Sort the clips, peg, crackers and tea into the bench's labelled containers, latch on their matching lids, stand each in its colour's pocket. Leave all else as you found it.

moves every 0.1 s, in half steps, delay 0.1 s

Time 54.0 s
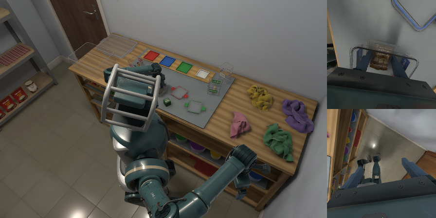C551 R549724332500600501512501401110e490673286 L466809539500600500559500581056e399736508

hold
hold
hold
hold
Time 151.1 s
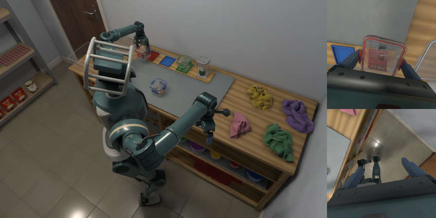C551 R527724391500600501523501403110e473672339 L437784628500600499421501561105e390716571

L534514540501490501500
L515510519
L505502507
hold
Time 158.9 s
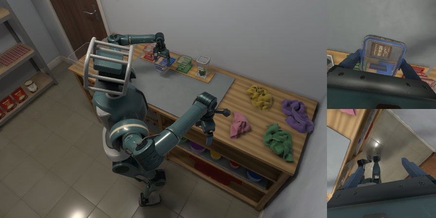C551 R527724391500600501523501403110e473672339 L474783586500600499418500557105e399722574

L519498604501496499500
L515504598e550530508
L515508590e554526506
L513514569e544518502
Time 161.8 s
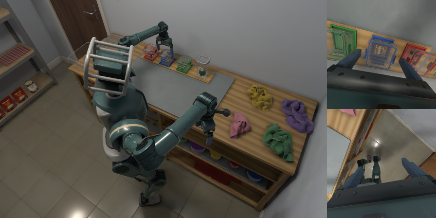C551 R527724391500600501523501403110e473672339 L478780614500600501416499554110e413729576

L456434430
L458438434
L461444439
L470456450
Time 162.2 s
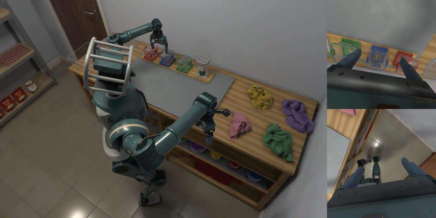C551 R527724391500600501523501403110e473672339 L469766600500600501416499554110e398722574

L480470465
L489486482
hold
hold
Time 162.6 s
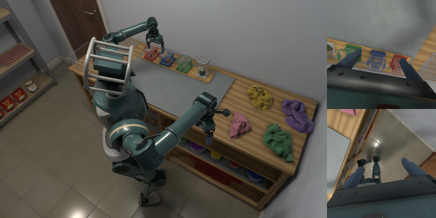C551 R527724390500600501523501403110e473672339 L464759592500600501416499554110e392719572

hold
hold
hold
hold
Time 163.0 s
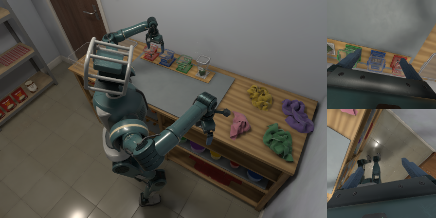C551 R527724391500600501523501403110e473672339 L464759592500600500416500554110e392719572

hold
hold
hold
hold
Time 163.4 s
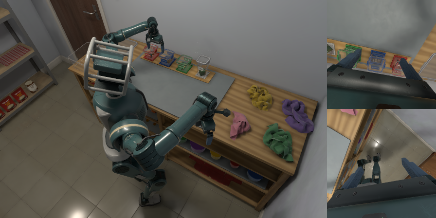C551 R527724391500600501523501403110e473672339 L464759592500600500416500554110e392719572

hold
hold
hold
hold
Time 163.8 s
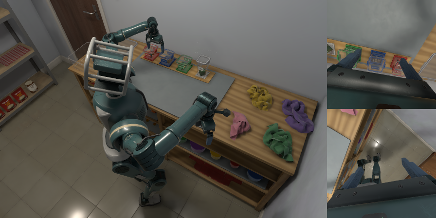C551 R527724391500600501523501403110e473672339 L464759592500600500416500554110e393719572

done
